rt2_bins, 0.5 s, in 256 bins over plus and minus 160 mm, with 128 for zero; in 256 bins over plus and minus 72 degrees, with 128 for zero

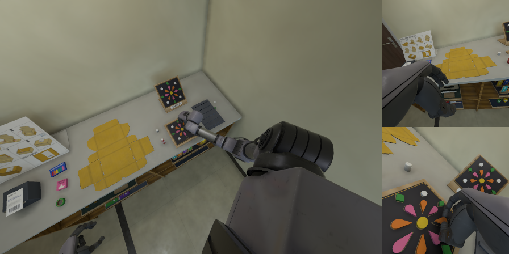R 456 -406 807, 0 0 -100, 96 -28 0, 5, tips 15 30 109, 21 54 111, 5 45 65, -12 42 58, -28 40 53. L 440 282 1013, -7 -34 -94, -98 18 1, 50, tips 15 -14 124, 23 -79 125, 5 -79 125, -11 -41 66, -27 -38 59. Base. Head -60 65. Camera 190 -53 1660, 21 -37 -90, -87 -50 0

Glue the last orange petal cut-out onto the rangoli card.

0 128 128 116 128 129 130 255 128 128 128 128 128 128 128 128 128 128 128 128 128 128 128 128 128 128 128 128 128 121 128 128 128 128 128 128 128 128 128 128 128 128 128 128 128 128 128 128 128 128
